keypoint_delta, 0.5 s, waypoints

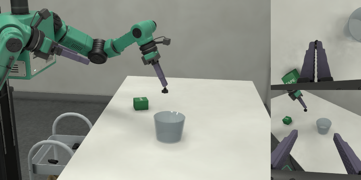R -175 252 1104, 74 45 50, 53 7 -84, 80. L 115 428 1403, 41 90 -12, -28 0 -96, 4. Camera 591, 0 31 95, 100 0 0

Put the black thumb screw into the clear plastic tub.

R500500499500500500500500501 L508520369495498485499498474
